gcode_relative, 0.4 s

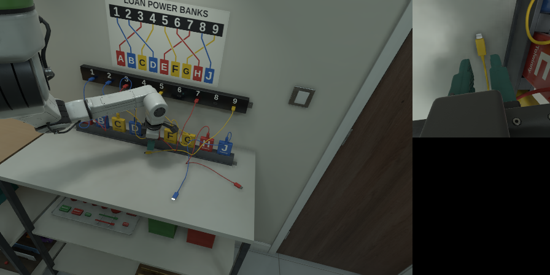R 785 -50 920, 14 17 -97, 93 32 19, 24. Base. Camera 53 -379 1549, 81 10 -58, 21 -97 13

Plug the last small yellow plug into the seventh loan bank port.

G91 G1 X2.9 Y3.6 Z-17.0 A-2.4 B0.3 C-0.4 S23.9
